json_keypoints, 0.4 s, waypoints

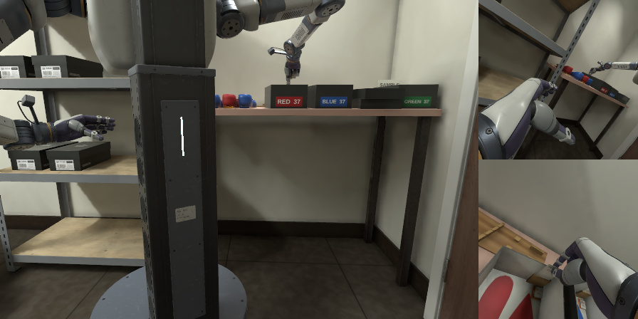R 400 -738 933, 22 -16 -96, 76 -59 27, 0, tips 15 39 124, 16 54 126, 6 45 63, -10 42 56, -22 41 51. L 237 123 764, -30 -93 -23, -87 36 -34, 96, tips 15 12 123, 21 -106 124, 4 -106 125, -13 -107 122, -28 -104 102. Base. Camera -727 171 854, 85 -47 -21, -49 -87 0
{"right": {"points": [374.0, -718.6, 1048.3, 392.3, -732.3, 930.0, 407.6, -744.0, 935.4], "thumb": [14.9, 39.0, 124.2], "index": [16.4, 53.7, 125.9], "middle": [6.4, 44.8, 62.8], "ring": [-10.4, 42.1, 56.0], "little": [-22.0, 41.5, 51.1]}, "left": {"points": [273.0, 233.6, 792.5, 187.0, 143.7, 744.8, 287.7, 101.4, 784.0], "thumb": [15.0, 12.0, 123.1], "index": [21.1, -105.7, 124.2], "middle": [4.0, -106.2, 125.3], "ring": [-12.5, -106.9, 121.5], "little": [-28.1, -104.4, 102.2]}, "base": [0.0, 0.0, 0.000]}

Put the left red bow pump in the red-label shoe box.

{"right": {"points": [374.1, -718.7, 1048.8, 390.2, -730.7, 929.8, 410.0, -745.8, 936.8], "thumb": [14.9, 32.4, 124.2], "index": [15.4, 61.9, 124.9], "middle": [6.4, 44.4, 68.5], "ring": [-10.3, 40.3, 62.0], "little": [-21.6, 39.9, 55.8]}, "left": {"points": [273.8, 233.1, 793.4, 187.3, 144.2, 744.7, 287.4, 100.9, 784.1]}}
